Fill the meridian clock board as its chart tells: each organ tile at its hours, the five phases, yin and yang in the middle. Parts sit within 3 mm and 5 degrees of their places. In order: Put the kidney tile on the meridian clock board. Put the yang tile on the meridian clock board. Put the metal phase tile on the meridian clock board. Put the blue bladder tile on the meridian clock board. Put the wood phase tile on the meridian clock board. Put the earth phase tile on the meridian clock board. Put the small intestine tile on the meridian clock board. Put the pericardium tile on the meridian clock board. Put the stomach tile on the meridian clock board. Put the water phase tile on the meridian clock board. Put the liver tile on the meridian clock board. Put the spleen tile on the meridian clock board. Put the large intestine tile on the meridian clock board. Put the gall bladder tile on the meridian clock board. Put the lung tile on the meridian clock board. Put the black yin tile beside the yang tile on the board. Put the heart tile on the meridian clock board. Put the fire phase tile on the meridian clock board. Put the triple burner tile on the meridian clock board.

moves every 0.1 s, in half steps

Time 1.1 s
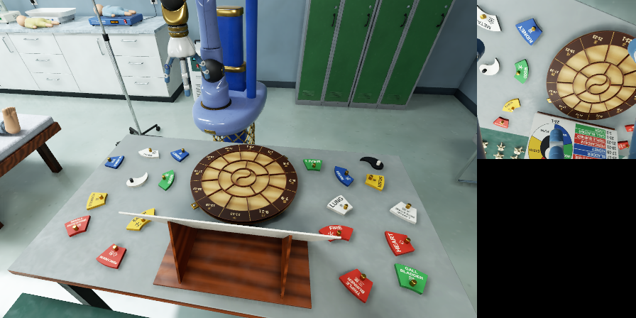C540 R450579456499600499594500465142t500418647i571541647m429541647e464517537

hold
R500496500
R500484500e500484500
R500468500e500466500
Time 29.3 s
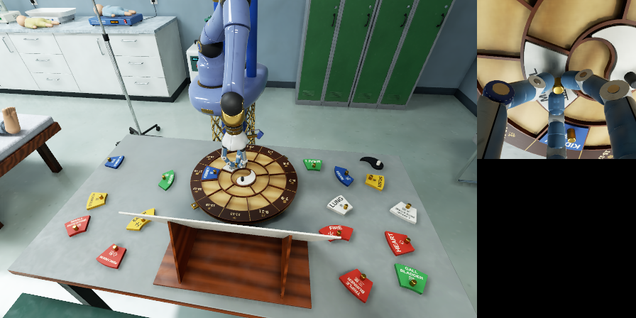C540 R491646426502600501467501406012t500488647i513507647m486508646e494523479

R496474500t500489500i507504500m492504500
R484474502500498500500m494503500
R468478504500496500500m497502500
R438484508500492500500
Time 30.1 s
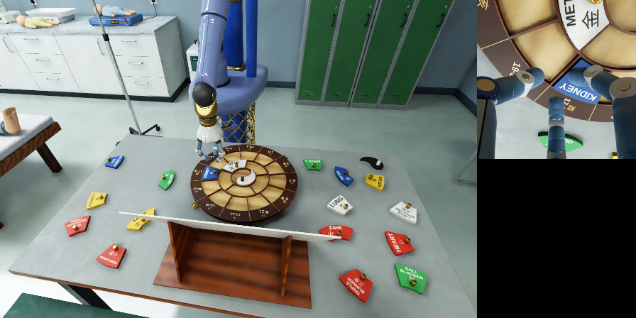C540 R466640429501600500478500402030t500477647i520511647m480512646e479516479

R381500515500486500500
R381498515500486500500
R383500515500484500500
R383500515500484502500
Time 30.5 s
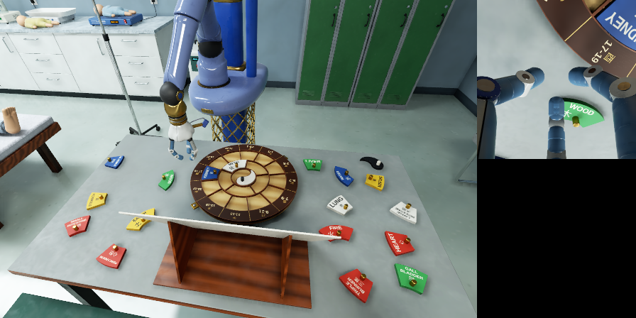C540 R444640431502600500487501401030t500477647i520511647m480512646e464515478

R381500515500486502500
R383500515500486500500
R381500515500486500500
R381500515498486502500
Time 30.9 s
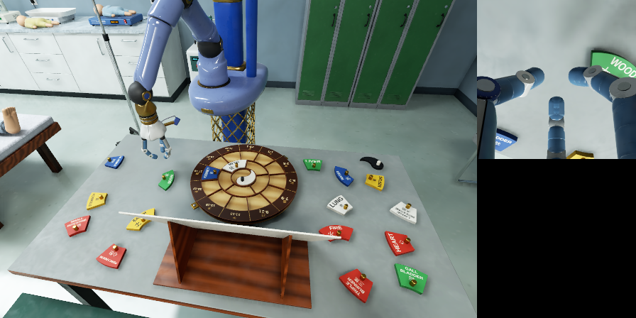C540 R415640435501600501500501400030t500477647i520511647m480512646e448518478

R383498515498484502500e436520504
R383500515498484500500e436526504
R383500515498486500500
R383504517500486502500
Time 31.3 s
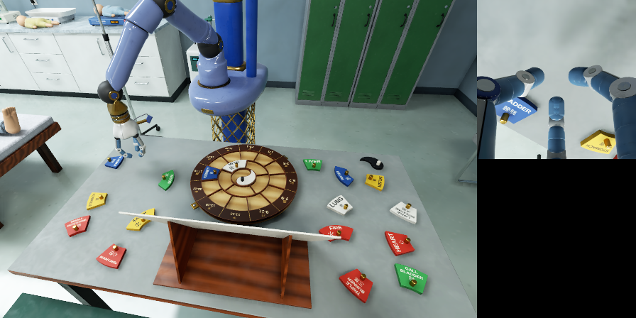C540 R389640438501600500511500401030t500477647i520511647m480512646e433523479

R383508517500486502500
R391514514498486502500
R405518512498488502500
R429516509498492502500
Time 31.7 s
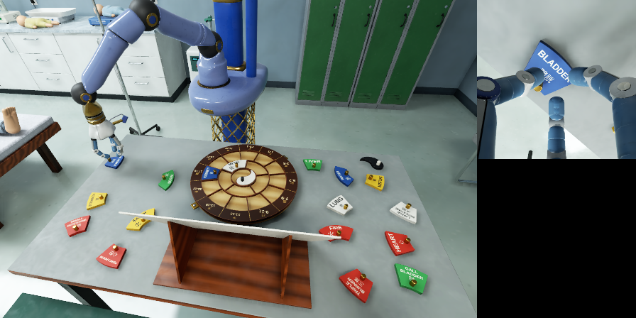C540 R365643441500600501522501402030t500477647i520511647m480512646e418533480

R454512506498494500500
R478506503
hold
hold
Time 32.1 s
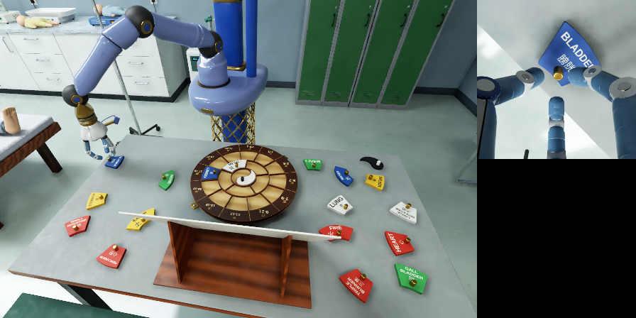C540 R359644442501600500524500403030t500477647i520511647m480512646e414537481

hold
R504512501t500503500i497499500m502499500
R506524501500500502500t500505500i496498500m504498500
R504526501t500505500i496497500
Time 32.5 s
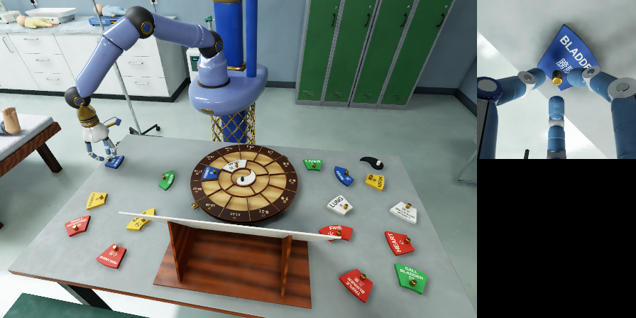C540 R360647442500600500524500403025t500480647i518510647m481511646e414538481

R502520502t500505500i496497500m504498500
R500512502t500505500i496497500m504498500
R500504500t500505500i495498500m504498500
Rt500505500i495498500m504498500
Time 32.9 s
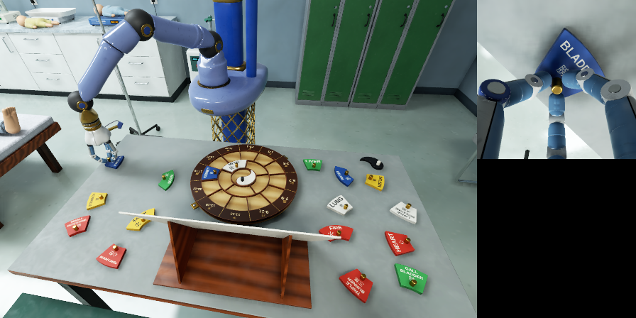C540 R360650442499600500524500403014t500486647i513507647m486508646e414539480

Rt500505500i495497500m504498500
Rt500505500i495497500m504497500
Rt500502499i497498498m502499499
R500498500t500504497i493496495m506496496
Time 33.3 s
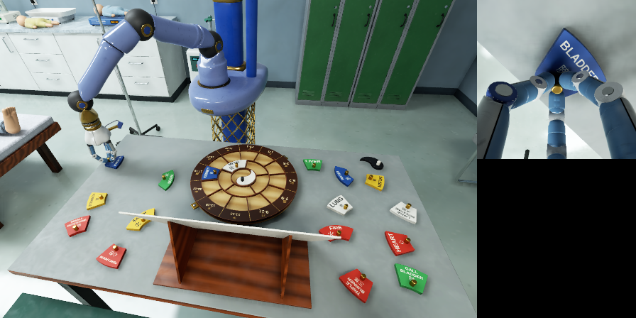C540 R360649442499600500524500403009t500489647i510506648m488507647e414539480

R500486500t500508495i489494493m510494494
R502468500500502500500i489494493m510494494
R516454496500510500500
R531450488500522500500
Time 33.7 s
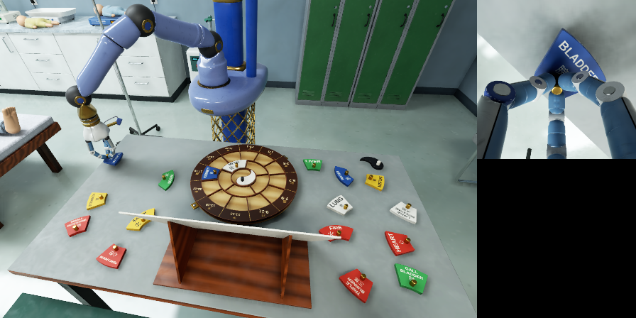C540 R361644442499600500521500402007t500490646i509505646m489507646e416535481

R558458479500540500500
R581470472502556500500e569466475
R598484465502568500500e581474468
R608496462502574500500e585480467
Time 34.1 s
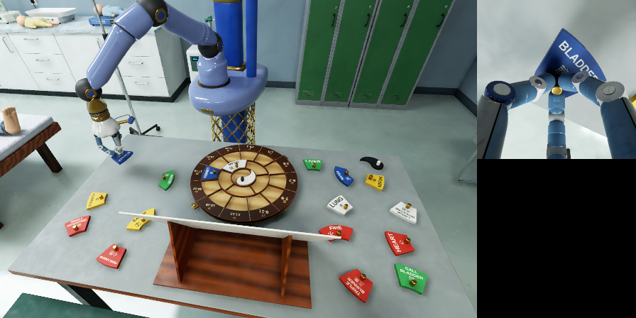C540 R375637437499600500489500401007t500490646i509505646m489507646e430527477

R610498460500578500500e587486471
R610500460500578500500
R612500462500578500500
R612498462500578500500
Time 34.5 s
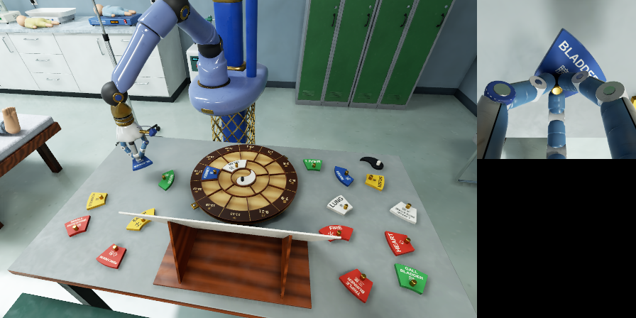C540 R402637427499600500431499427007t500490646i509505646m489507646e449525472

R612498460500578500500
R612500460500578500500
R612502462500578500500
R610500462500578500500
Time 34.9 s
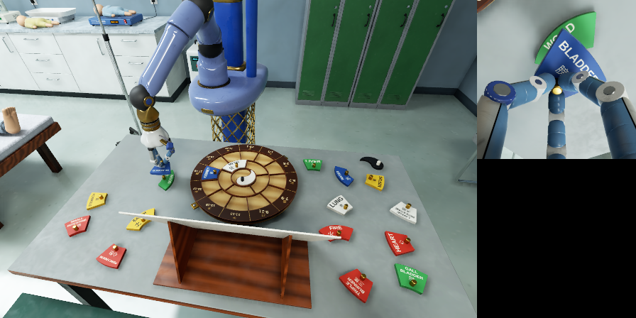C540 R426637419499600500403499477007t500490646i509505646m489507646e468526469

R610500460500578500500
R612500460500578500500e587528499
R612500460498578500500e587532503
R610500460498576500500
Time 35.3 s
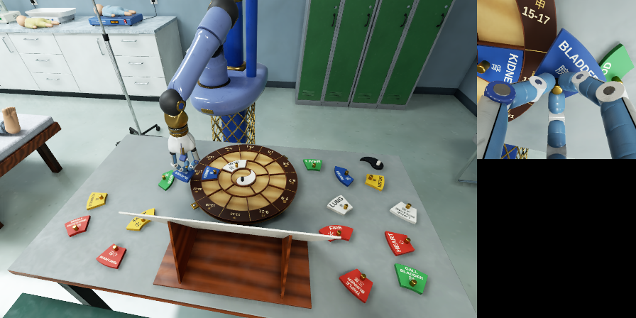C540 R450637410499600500406499535007t500490646i509505646m489507646e487532469

R602500465498572500500
R591502468498564500500
R568510477500548500500
R542518485500532500500
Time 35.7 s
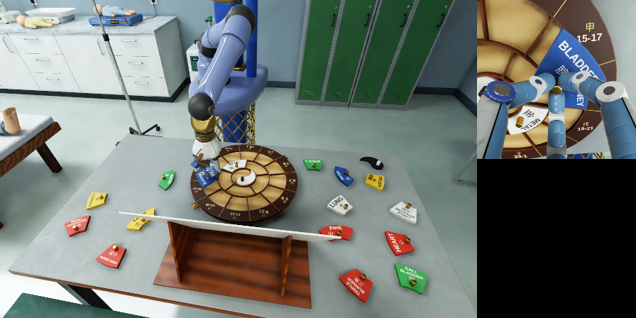C540 R470638404499600500432499573007t500490646i509505646m489507646e498539471

R519524492
R506526497498504500500
R498516500
hold
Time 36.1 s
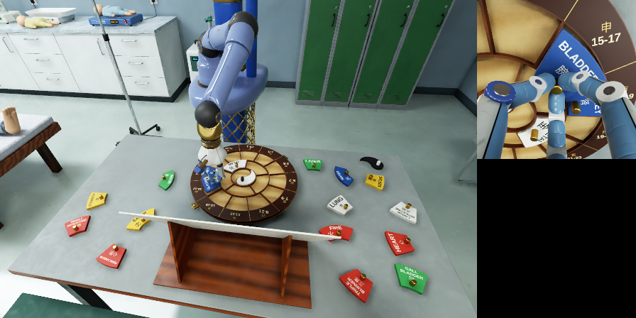C540 R472643403498600500437499578007t500490646i509505646m489507646e500542470

hold
hold
R498504500500504498500
R498508500500506498500
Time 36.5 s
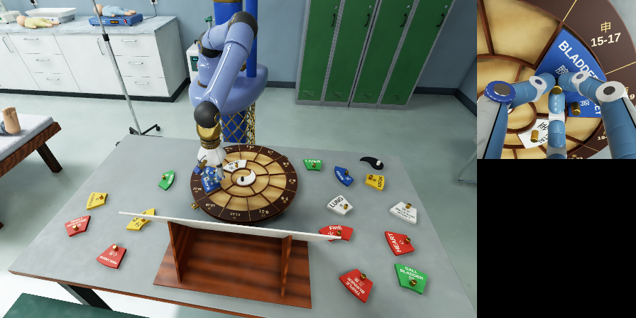C540 R472643403499600500438500579007t500490646i509505646m489507646e499542469

R498510500
R500512500
R500512500
R500510500
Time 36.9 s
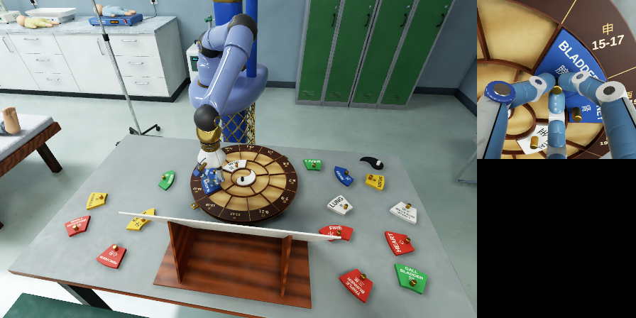C540 R472646403499600500439500579007t500490646i509505646m489507646e499544469

R500506500
hold
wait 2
R500500500t500504498i495497497m505497497
R500502500t500499500i499500500m501500500
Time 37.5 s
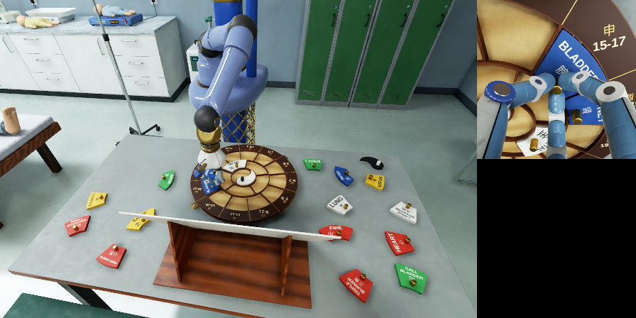C540 R472647403499600499439500579007t500490646i510506646m489507646e499544468

Ri501500500m499500500
Rt500498500i501501500m499501500
R500498500t500498500i502501500m498501500
R500492500t500497500i502501500m498501500
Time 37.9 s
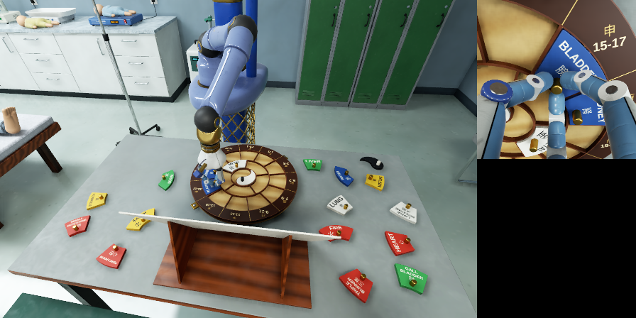C540 R472647403499600500439500579012t500487646i512507647m487508646e499544468

R500482502t500491500i508504500m493504500
R498474502500498500500t500491500i508505500
R486472504500492500500
R468478506500480500500i503502500
